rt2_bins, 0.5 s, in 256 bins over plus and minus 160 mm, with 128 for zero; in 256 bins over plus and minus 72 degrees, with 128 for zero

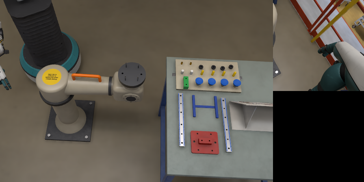R 587 -341 821, 0 0 -100, 100 0 0, 96, tips 15 -12 123, 24 105 124, 6 106 125, -10 40 67, -21 39 60. Base. Camera 1830 -54 2524, -41 23 -88, 45 89 2

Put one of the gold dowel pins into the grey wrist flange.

0 128 128 171 128 127 128 0 128 128 128 128 128 128 128 128 128 128 128 128 128 128 128 128 128 128
